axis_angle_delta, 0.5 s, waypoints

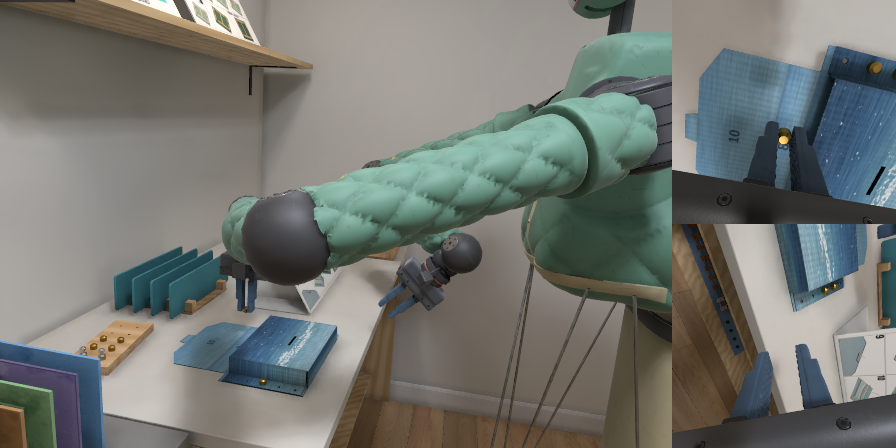R 449 -20 84, 71 -3 -71, 71 -3 71, 24. L 762 61 77, 1 0 -100, -100 4 -1, 13. Base. Camera 357 1085 517, 19 -96 -22, -98 -21 5

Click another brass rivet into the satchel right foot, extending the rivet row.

right position: 0.0 0.0 0.0
left position: -12.8 -5.8 -1.0; rotation: -0.14 0.99 -0.05 0.4; gripper: 0.0
base: 0.0 0.0 0.0
